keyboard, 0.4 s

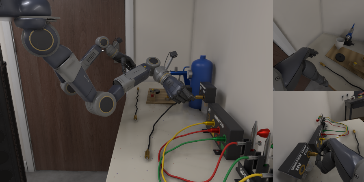R 237 284 815, 80 59 -6, -8 0 -100, 0, tips 17 39 106, 18 56 109, 6 44 63, -10 42 56, -22 41 51. L -35 261 1238, 37 88 -30, -62 0 -79, 96, tips 15 12 123, 21 -106 124, 4 -106 125, -13 -107 122, -28 -104 102. Base. Camera 1179, 0 29 96, 100 0 0

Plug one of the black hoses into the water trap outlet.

R> d5 f1 w3
